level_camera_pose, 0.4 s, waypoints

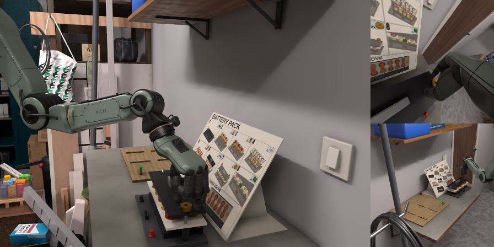R 13 338 686, -1 100 0, 77 1 -63, 23, tips 19 27 149, 20 85 150, 8 52 89, -13 48 79. Base. Camera 453, 0 20 98, 100 -2 0
R503584422499600500577501437023t500500500i500500500m500500500r500500500 B500500500

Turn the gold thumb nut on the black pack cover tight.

R502584417500600500578500437023i500501500
